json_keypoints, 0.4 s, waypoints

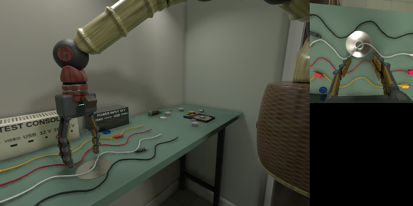R 499 650 855, 1 1 -100, -14 99 0, 70. Camera 52 771 1083, 72 -67 -19, -68 -73 -2
{"arm": {"points": [498.0, 649.6, 974.6, 505.5, 605.9, 854.4, 492.7, 694.7, 854.8]}}

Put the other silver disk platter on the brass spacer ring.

{"arm": {"points": [500.0, 648.1, 960.6, 507.1, 604.5, 840.3, 494.1, 693.3, 840.9]}}
